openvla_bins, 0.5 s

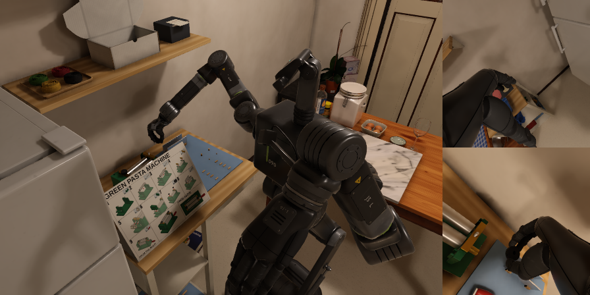R -310 -38 1573, 7 74 66, -86 -29 42, 19, tips 15 28 124, 24 62 125, 6 63 126, -10 42 56, -22 42 51. L 65 191 519, 2 80 61, 77 -40 50, 96, tips 15 12 123, 21 -106 124, 4 -106 125, -13 -107 122, -28 -104 102. Base. Camera 1090, -2 -79 -61

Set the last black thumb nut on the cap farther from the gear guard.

100 155 97 117 95 108 13 128 128 128 128 128 128 128 128 128 128 128 128 128 128 128 128 128 128 128 128 128 255 128 128 128 128 128 128 128 128 128 128 128 128 128 128 128 128 128 128
